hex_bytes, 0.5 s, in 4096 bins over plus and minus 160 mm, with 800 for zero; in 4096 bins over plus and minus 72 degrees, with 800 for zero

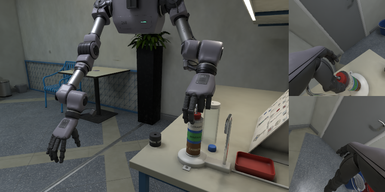R -311 441 689, 0 100 0, -33 0 -94, 96, tips 15 -12 123, 26 105 124, 5 106 125, -16 106 122, -40 102 103. L 158 230 567, 1 100 0, 52 -1 86, 67, tips 11 -3 124, 24 -85 125, 5 -84 125, -11 -40 66, -27 -38 59. Base. Camera 1226, 0 28 96, 100 0 0

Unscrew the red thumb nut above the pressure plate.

8008008008008008000008008008008008008008008008008008008008008008006C96C47FE8008008006FC8137B780A80080080080080180D8008008008008008008007FC7FD
